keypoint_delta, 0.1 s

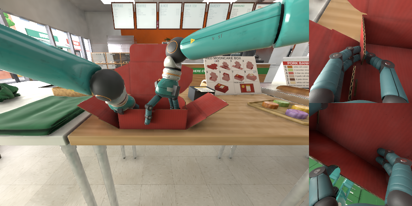R 22 197 328, -21 97 -12, 83 24 51, 84, tips 0 -54 145, 12 47 147, -12 46 147. L -118 201 415, -5 64 77, 100 -1 6, 0, tips 0 10 145, 12 -5 146, -12 -6 146. Base. Head 0 22. Camera 228, 0 37 93, 100 0 0

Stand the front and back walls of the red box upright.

R501502504492497493508503503t500499500i500508499m500510500 L499508501500499501500499501t500493497i500507497m500504498 B500500500 E500501
